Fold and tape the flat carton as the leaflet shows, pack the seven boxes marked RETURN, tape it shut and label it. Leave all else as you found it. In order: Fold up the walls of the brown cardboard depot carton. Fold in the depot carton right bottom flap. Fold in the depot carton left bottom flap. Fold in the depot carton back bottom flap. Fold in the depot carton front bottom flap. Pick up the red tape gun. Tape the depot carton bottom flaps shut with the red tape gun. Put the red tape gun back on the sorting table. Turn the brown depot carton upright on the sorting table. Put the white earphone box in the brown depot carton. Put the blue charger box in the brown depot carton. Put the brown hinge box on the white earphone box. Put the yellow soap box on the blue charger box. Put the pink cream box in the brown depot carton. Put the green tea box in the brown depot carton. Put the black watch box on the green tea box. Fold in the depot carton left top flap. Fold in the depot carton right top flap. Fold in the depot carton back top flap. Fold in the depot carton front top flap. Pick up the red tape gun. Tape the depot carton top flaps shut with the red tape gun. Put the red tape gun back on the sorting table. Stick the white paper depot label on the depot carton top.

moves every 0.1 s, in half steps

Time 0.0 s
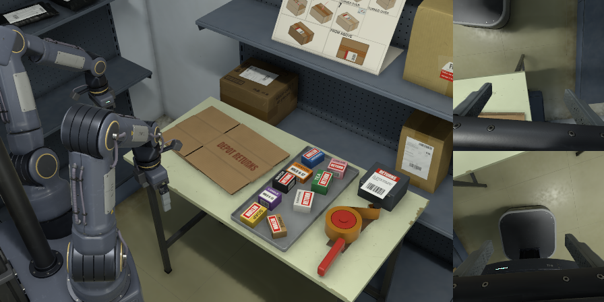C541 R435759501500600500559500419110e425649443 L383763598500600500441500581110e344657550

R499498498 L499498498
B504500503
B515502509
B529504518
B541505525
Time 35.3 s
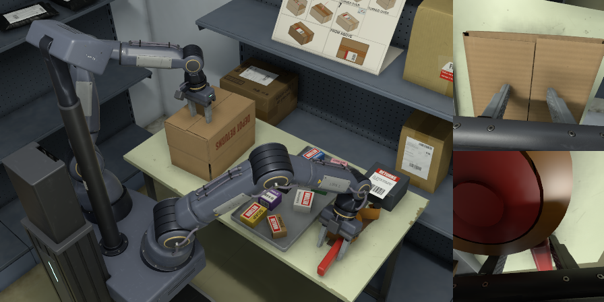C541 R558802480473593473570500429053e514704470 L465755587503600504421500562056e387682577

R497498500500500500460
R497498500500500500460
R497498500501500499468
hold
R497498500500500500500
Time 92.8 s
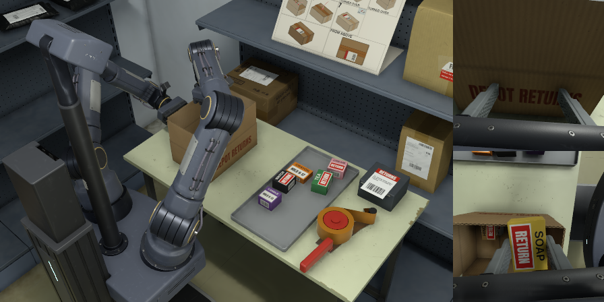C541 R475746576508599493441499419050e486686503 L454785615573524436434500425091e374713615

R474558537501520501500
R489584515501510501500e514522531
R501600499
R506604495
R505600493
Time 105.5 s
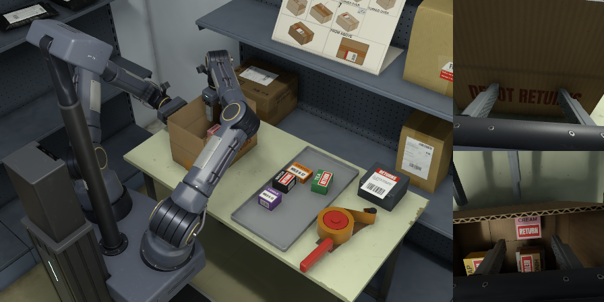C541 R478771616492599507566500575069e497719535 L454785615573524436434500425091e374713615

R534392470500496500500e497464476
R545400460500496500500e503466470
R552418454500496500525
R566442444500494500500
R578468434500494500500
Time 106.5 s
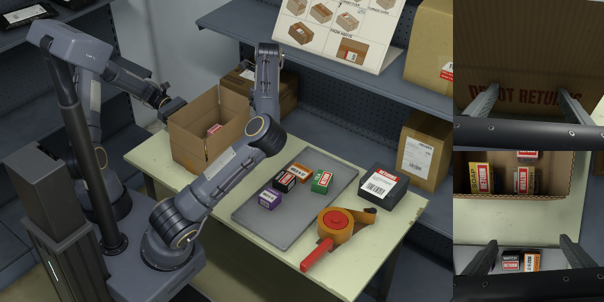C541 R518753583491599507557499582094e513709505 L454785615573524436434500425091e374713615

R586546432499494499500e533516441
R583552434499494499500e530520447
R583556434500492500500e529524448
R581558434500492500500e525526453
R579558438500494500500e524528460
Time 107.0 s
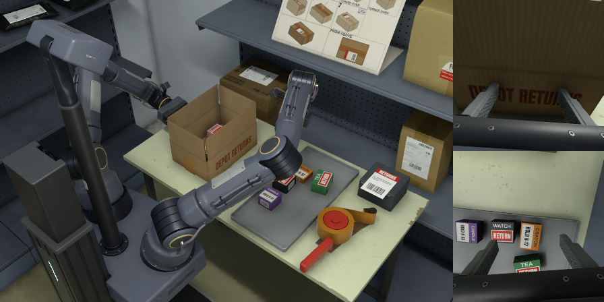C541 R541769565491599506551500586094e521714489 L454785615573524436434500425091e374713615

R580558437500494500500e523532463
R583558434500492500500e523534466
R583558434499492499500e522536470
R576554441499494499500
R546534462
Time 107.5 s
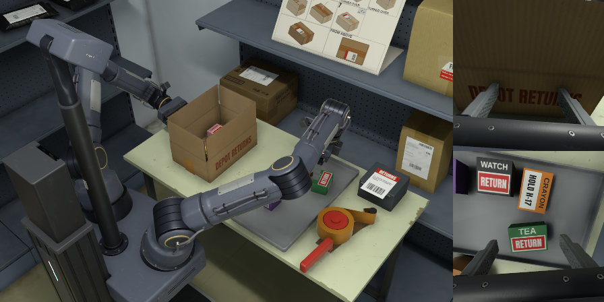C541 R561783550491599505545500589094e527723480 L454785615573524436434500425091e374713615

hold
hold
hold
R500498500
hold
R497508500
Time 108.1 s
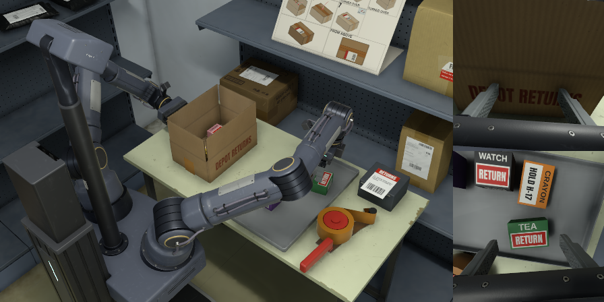C541 R563785549491599505545500589094e527724479 L454785615573524436434500425091e374713615

R497528500
R499542499
R499546499
R499538499
R499530499
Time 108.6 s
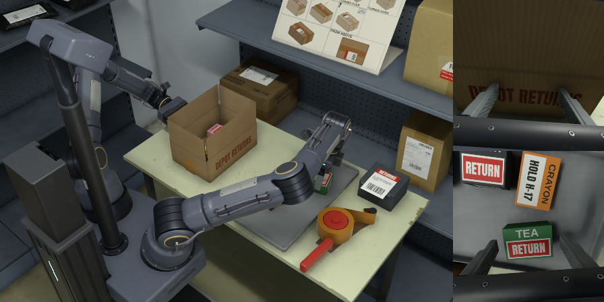C541 R563795549491599505545500589094e529728479 L454785615573524436434500425091e374713615

R499518499
hold
R499500499
R499498499500500500476
hold
hold
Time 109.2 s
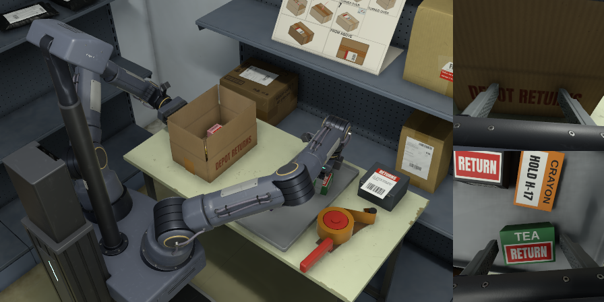C541 R563797549491599505545500589094e529729479 L454785615573524436434500425091e374713615

hold
hold
hold
R499498499501500499495
hold
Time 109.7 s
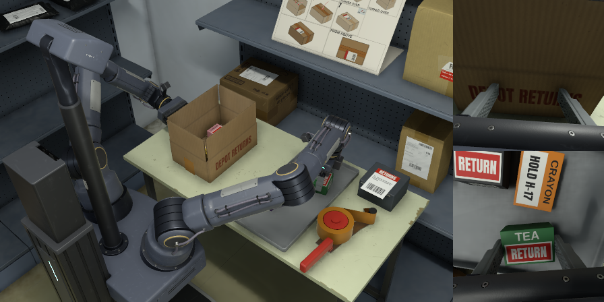C541 R563797549491599505545500589073e529728478 L454785615573524436434500425091e374713615

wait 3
R497498500500500500500
R497500500
hold
hold
R499462501
R497426500e490476504
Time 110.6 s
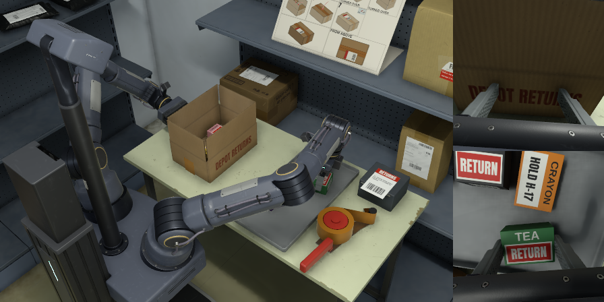C541 R563795549491599505545500589072e529727479 L454785615573524436434500425091e374713615

R493408501e487470503
R484416503e485468508
R458420513500504500500e480460504
R431430518500506500500e477458499
R408436526500508500500e475456498
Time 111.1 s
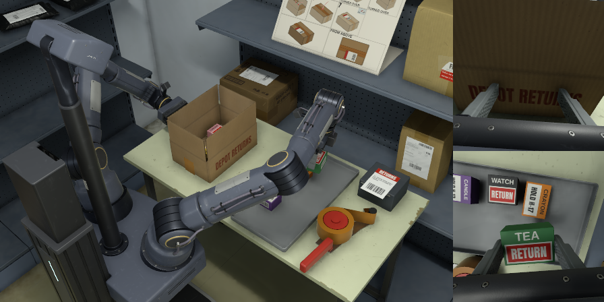C541 R555773551491599505548499588072e524717478 L454785615573524436434500425091e374713615

R396438531500510500500
R392440532499510501500
R395440532500508503500
R393440533501508501500
R392442532500510500500e475468520
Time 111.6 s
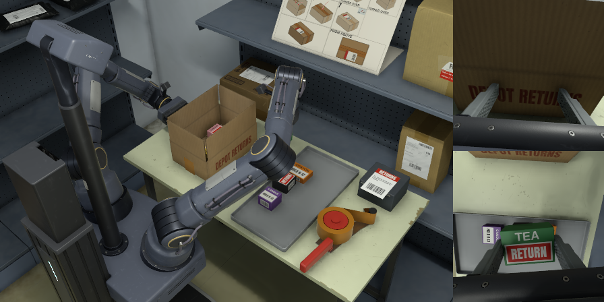C541 R526756561492599506555500583072e515704480 L454785615573524436434500425091e374713615

R393448533500510500500
R394454538501508501500
R393464542501508501500
R391470549500508500500
R392480553500506500500e479498567
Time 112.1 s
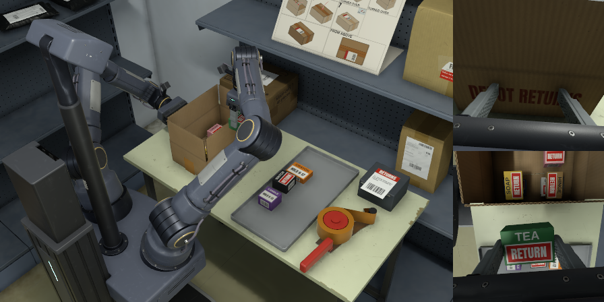C541 R496745572493600506562500578072e507697491 L454785615573524436434500425091e374713615

R389486556501506501500e477504574
R393494554501506501500e473504575
R399502555501504501500
R412522549500504500500
R430546541
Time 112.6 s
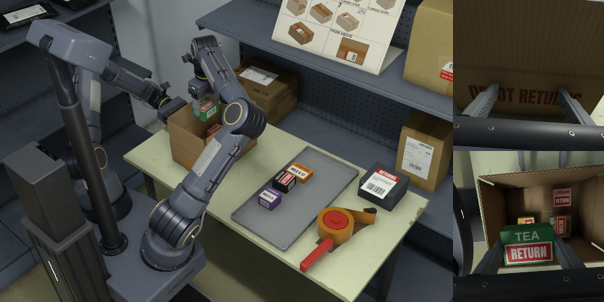C541 R468746587493600507566500575072e499699511 L454785615573524436434500425091e374713615

R447574534
R461594529e504534544
R473600521e509538537
R482602516e509536532
R491598508e514536525
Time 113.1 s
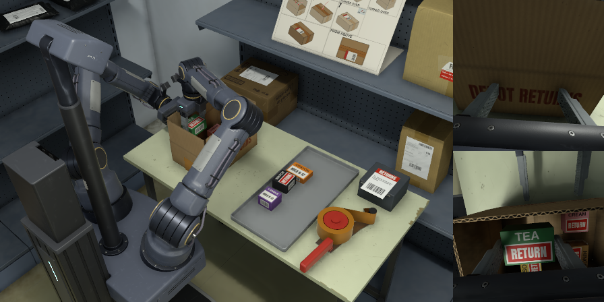C541 R457771595493600506566500575072e499707523 L454785615573524436434500425091e374713615

R497596500
R500592497
R499580499
R499560499
R500538497501500501514
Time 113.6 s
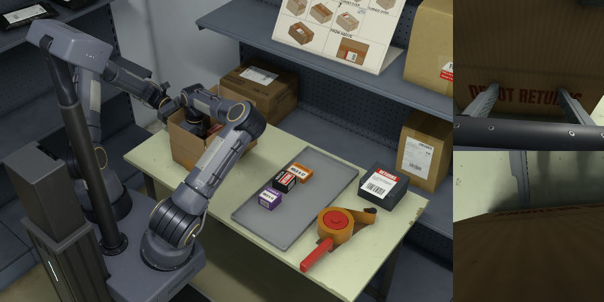C541 R457795596493600507566500575072e501715528 L454785615573524436434500425091e374713615

R500516497
hold
hold
R501498499
hold
hold
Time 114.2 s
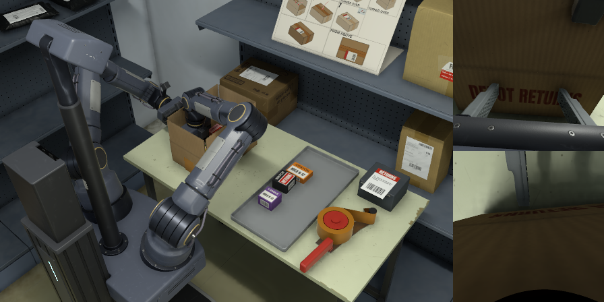C541 R457797596492599507566500575086e502716528 L454785615573524436434500425091e374713615

hold
R500448497e498484489
R502398496501502499500e493464477
R505380493e488456471
R511382488500504500500e489460470
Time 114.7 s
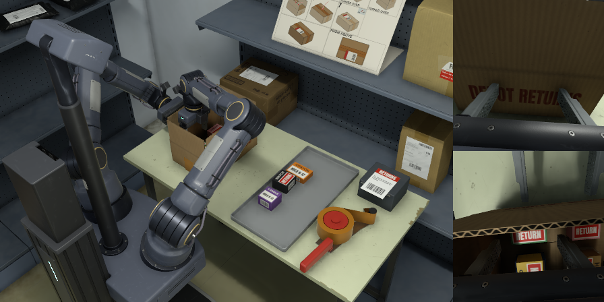C541 R458776595493599508567499574086e501709524 L454785615573524436434500425091e374713615

R524380479500512500500
R540384467500520500490
R554400455499526501500
R563424450499532501500
R579452441500538500500e513472421
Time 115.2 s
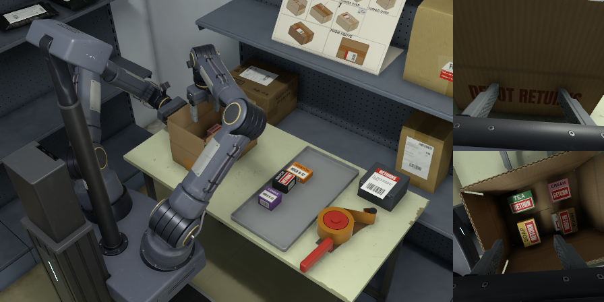C541 R471750585494599509583500556076e500697507 L454785615573524436434500425091e374713615

R592480432499542499500e517478413
R601500427499548499500e510480409
R601514430500550500500
R600532432500552500500
R597546441500554500500
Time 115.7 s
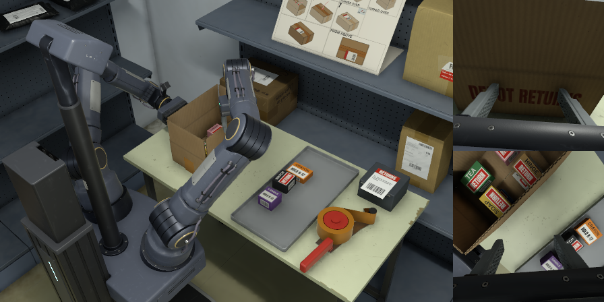C541 R499754566499599511599500512076e501692483 L454785615573524436434500425091e374713615

R592564450500558500500
R588576457499560499500
R587584460499560499500e519514488
R586584461500560500500
R586586461500562500500
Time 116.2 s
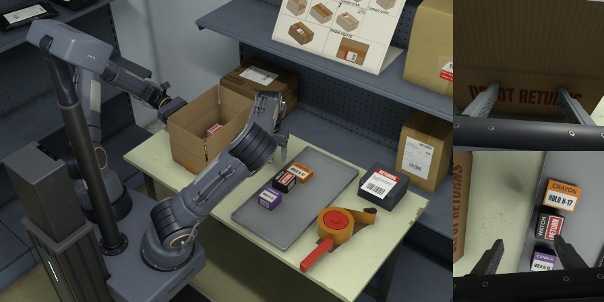C541 R521774556504599509592500461076e504693476 L454785615573524436434500425091e374713615

R576578465500556500500
R547548477500534500500
R515512492500510497500
hold
hold
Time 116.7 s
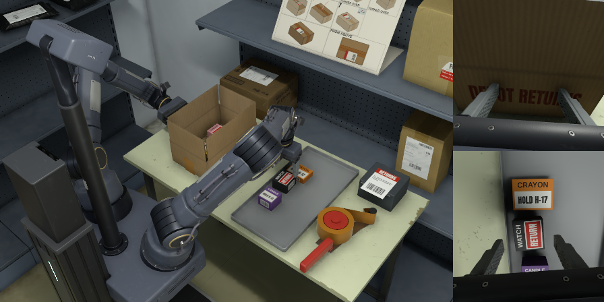C541 R532785551507599508578499438076e507696477 L454785615573524436434500425091e374713615

R497518500500500500500
R499538501
R499546501
R497542500
R499534499
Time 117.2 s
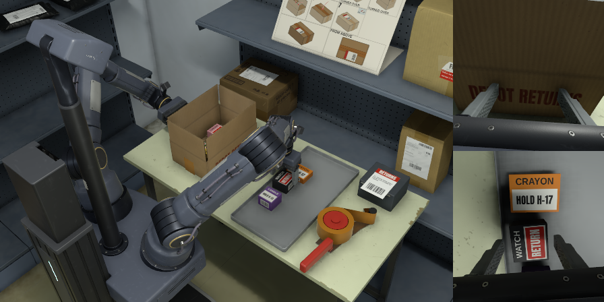C541 R532795551507599507578499437076e510699480 L454785615573524436434500425091e374713615

R499524499
R499512499
hold
hold
R499498499500500500476
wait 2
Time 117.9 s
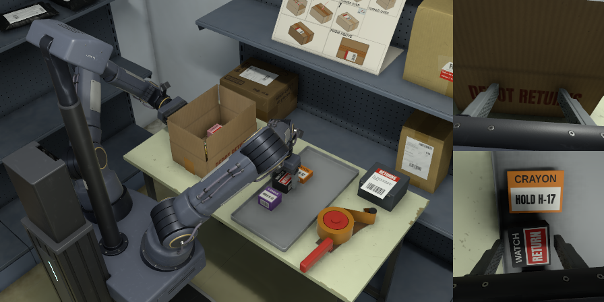C541 R532797551507599508578499438071e511700481 L454785615573524436434500425091e374713615

hold
hold
R500498500500500500494
Re506506498
hold
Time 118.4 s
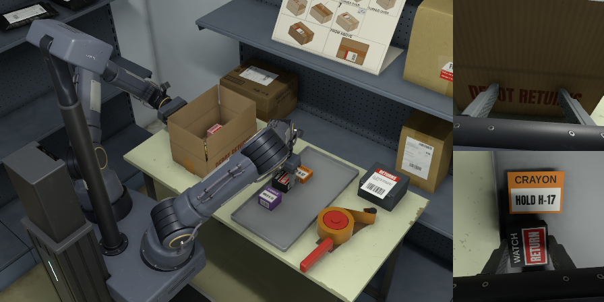C541 R532797552507599507578499438056e512701481 L454785615573524436434500425091e374713615

hold
R496460498500498500500
R491422502500492500500
R475406508501476499500
R458408513500458500500
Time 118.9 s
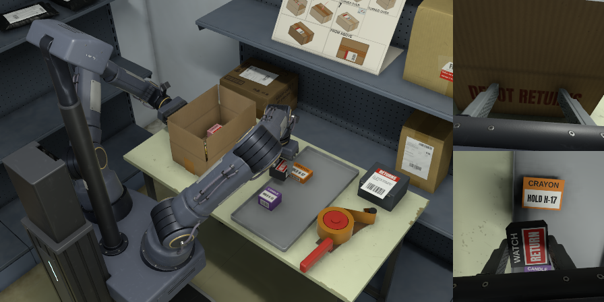C541 R528782553506599509586499449056e507696477 L454785615573524436434500425091e374713615

R442408519500444500500
R435408523500434500500e485488492
R431408524500430500500
R431410524500432500500
R425414529500432500500
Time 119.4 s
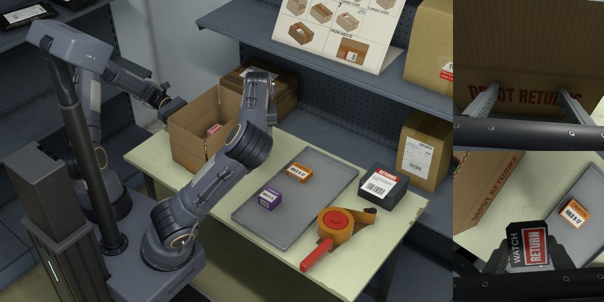C541 R510757560500599511600499509056e502691475 L454785615573524436434500425091e374713615

R421426535499438501500
R415440543499442501500
R412456551501450501500
R404470561501456501500e508518578
R400484568500460500500e503522594
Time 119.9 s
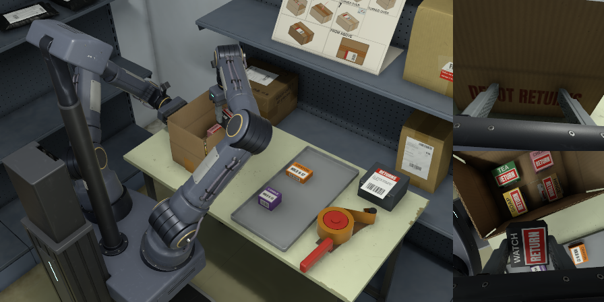C541 R485744574494599508583500556056e502693490 L454785615573524436434500425091e374713615

R397494570500464500500e491522599
R405502565501468499500e482522591
R420526557503476500500
R433550548501484501500
R449576539501490501500
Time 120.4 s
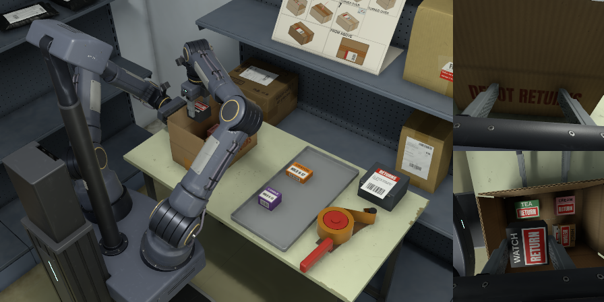C541 R462752591493599507567500574056e498699514 L454785615573524436434500425091e374713615

R463594530
R475604520e509536537
R482604513e512538535
R491596505e513534526
R497586500e512532519
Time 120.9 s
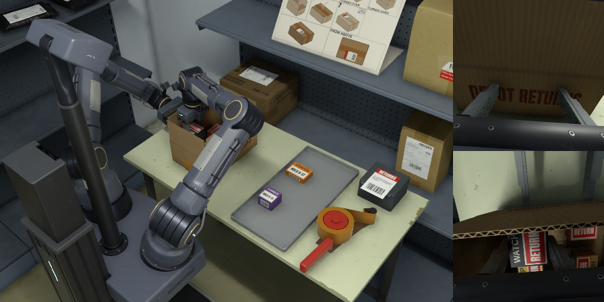C541 R457779596492599507566500575056e500709524 L454785615573524436434500425091e374713615

R500562497e509524513
R500538497500500500513
R500518497
hold
hold
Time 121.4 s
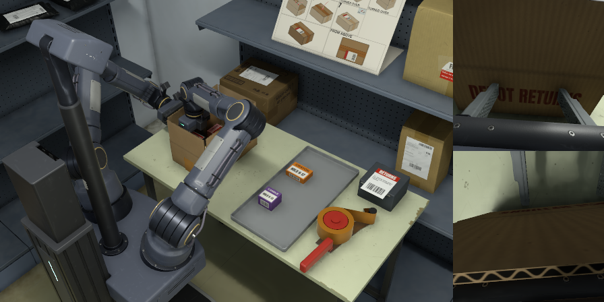C541 R457787596492599507567500575069e501712526 L454785615573524436434500425091e374713615

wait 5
R502498496
hold
hold
hold
R500458497
